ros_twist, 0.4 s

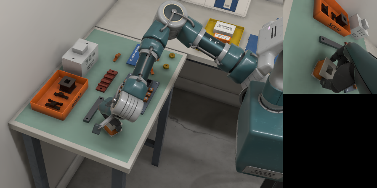R 501 -30 32, -14 -19 -97, 80 -60 0, 25, tips 15 18 124, 15 72 125, 7 43 68, -10 40 61, -21 41 55. Base. Camera 294 740 977, 11 -70 -71, -97 -22 7

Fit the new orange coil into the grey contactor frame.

twist: {linear: {x: 0.000, y: -0.002, z: 0.010}, angular: {x: 0.00, y: 0.00, z: 0.00}}
gripper: {position: 0.010}
thumb: {thumb_x: 0.000, thumb_y: 0.000, thumb_z: 0.000}
index: {index_x: 0.000, index_y: 0.000, index_z: 0.000}
middle: {middle_x: 0.000, middle_y: 0.000, middle_z: -0.009}
ring: {ring_x: 0.000, ring_y: 0.003, ring_z: -0.008}
little: {little_x: -0.001, little_y: 0.000, little_z: -0.006}
cmd_vel: {linear: {x: 0.000, y: 0.000}, angular: {z: 0.000}}
